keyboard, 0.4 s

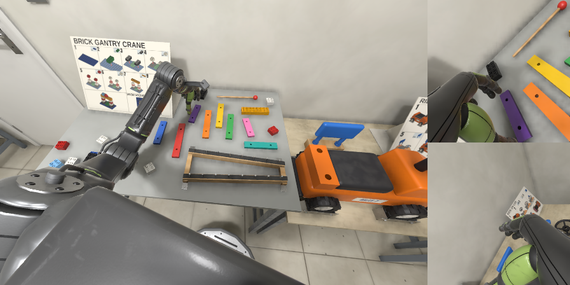R 409 84 205, -16 49 86, 99 5 16, 96, tips 15 -12 123, 21 106 124, 4 106 125, -13 107 122, -28 104 102. L -90 486 545, -1 100 -1, -26 -1 -96, 75, tips 14 -2 124, 24 -92 125, 7 -92 125, -10 -40 66, -21 -39 59. Base. Head 23 54. Camera 1362, 0 81 58, 100 0 0

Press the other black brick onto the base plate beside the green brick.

L> d27 f6 w88 e1
